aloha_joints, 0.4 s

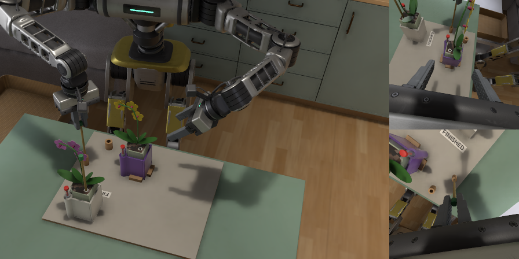R joints 108 27 -107 89 -74 82 17, 479 -108 180, 0 0 -100, 66 -75 0, 12. L joints 93 50 -88 80 -47 78 -71, 493 166 228, -10 -70 -71, -99 15 0, 74. Torso joints 388. Base. Camera 1406 252 1120, -71 -3 -70, -11 99 7
[1.619, 0.875, -1.527, 1.400, -0.824, 1.368, -1.236, 0.67, 1.887, 0.476, -1.863, 1.552, -1.284, 1.436, 0.294, 0.11, 0.388, 0.000, 0.000, 0.000]

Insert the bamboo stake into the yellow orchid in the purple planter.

[1.619, 0.875, -1.527, 1.400, -0.824, 1.367, -1.236, 0.67, 1.890, 0.476, -1.860, 1.551, -1.282, 1.440, 0.293, 0.07, 0.388, 0.000, 0.000, 0.000]
